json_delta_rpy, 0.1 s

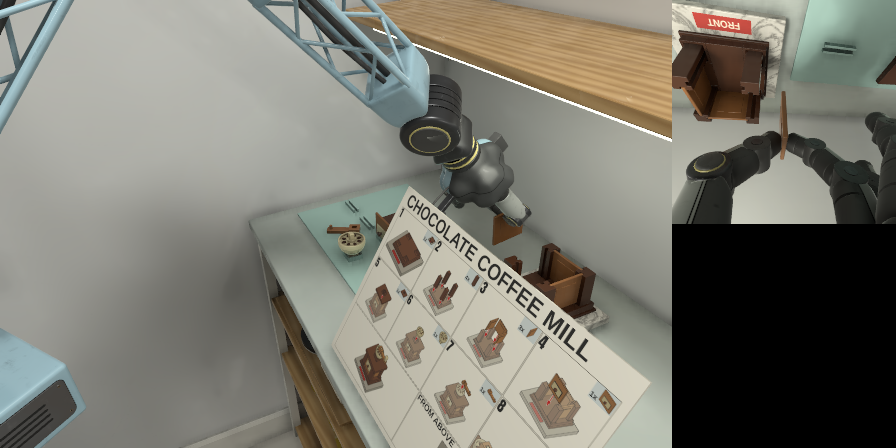R 772 -460 964, 56 -27 -79, 51 86 6, 0, tips 0 -13 175, 30 95 176, 0 10 177, -30 95 176. Base. Camera -17 -640 1438, 71 47 -52, 51 -85 -8

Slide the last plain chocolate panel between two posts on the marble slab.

{"arm": {"position": {"x": -3.0, "y": -6.8, "z": 2.0}, "rotation": {"roll": -0.1, "pitch": 0.1, "yaw": -1.0}}}
